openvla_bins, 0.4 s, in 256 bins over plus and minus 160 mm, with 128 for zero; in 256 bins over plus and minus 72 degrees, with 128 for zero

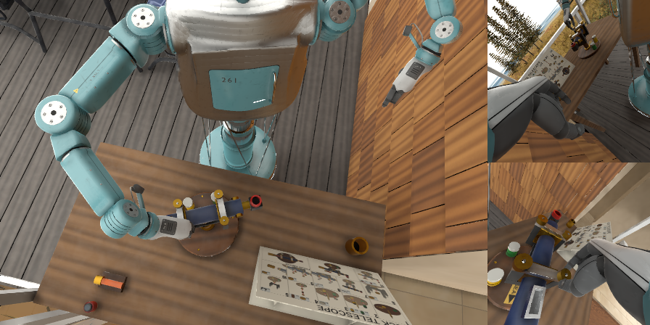R -177 196 873, -2 34 94, 99 15 -3, 10, tips 12 29 124, 16 63 125, 7 45 63. L 462 -209 958, -2 35 94, 56 -77 30, 33, tips 15 -14 124, 15 -80 125, 6 -44 74. Base. Camera 1122, 2 -34 -94

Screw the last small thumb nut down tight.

128 129 129 128 132 140 0 129 128 127 128 128 128 128 128 128 128 128 128 128 128 128 89 128 128 128 128 128 128 128 128 128 128 128 128
